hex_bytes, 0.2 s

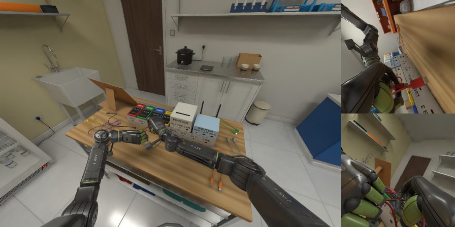R -128 485 485, -48 68 55, -28 -72 64, 0, tips 19 39 105, 20 50 106, 7 45 62, -10 43 56, -22 42 51. L -147 519 446, 51 37 77, -85 7 53, 0, tips 16 -35 105, 19 -56 107, 7 -45 63, -10 -43 56, -22 -42 51. Base. Head 4 39. Camera 629, 0 63 78, 100 0 0

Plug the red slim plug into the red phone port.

7947638A18377E47F6FFF8008008008008008008008008008008008008008008007B981E7E266A78D731FF1800800800800800800800800800800800800800800800800800800800800
